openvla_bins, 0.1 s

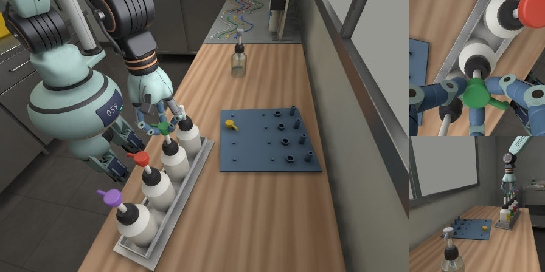R -101 -24 489, 11 71 69, -93 -17 33, 23, tips 0 -20 145, 17 9 146, -17 10 146. Base. Camera 556, -10 -67 -73

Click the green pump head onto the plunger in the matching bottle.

128 127 127 128 128 128 48 128 126 128 129 130 128 126 129 128 128 128 128
